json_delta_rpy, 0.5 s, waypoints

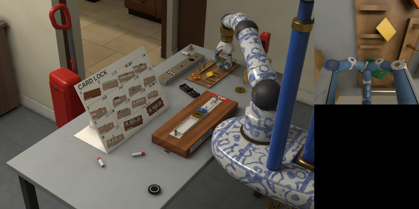R 484 -475 42, 0 -1 -100, 86 -51 0, 4, tips 0 -13 132, 7 5 132, -7 5 132. Base. Camera -417 1313 1151, 49 -66 -56, -80 -60 0

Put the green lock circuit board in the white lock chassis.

{"arm": {"position": {"x": -23.4, "y": 71.6, "z": 52.2}, "rotation": {"roll": 0.1, "pitch": 0.1, "yaw": -7.8}, "grip": 0.00, "thumb": {"thumb_x": 0.0, "thumb_y": 5.1, "thumb_z": -3.1}, "index": {"index_x": -3.0, "index_y": -6.0, "index_z": -4.0}, "middle": {"middle_x": 3.0, "middle_y": -6.0, "middle_z": -4.0}}}
